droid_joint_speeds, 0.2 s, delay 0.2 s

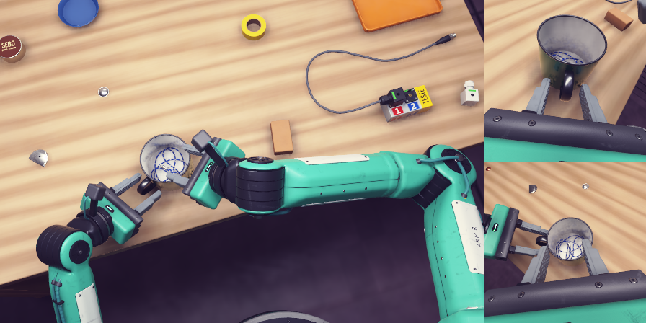R joints 55 33 -55 119 -140 77 37, 612 -55 998, 62 40 -67, 54 -84 0, 50. L joints 27 9 -18 100 56 -80 141, 633 31 895, 29 -77 -57, -93 -36 0, 45. Torso joints 619. Camera 348 -32 1892, 23 -13 -96, -48 -88 0

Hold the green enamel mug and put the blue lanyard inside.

[-0.02, 0.12, 0.13, 0.23, -0.02, -0.02, 0.08, 0.48, 0.02, 0.04, 0.04, 0.08, 0.04, -0.08, 0.06, 0.59, 0.000]
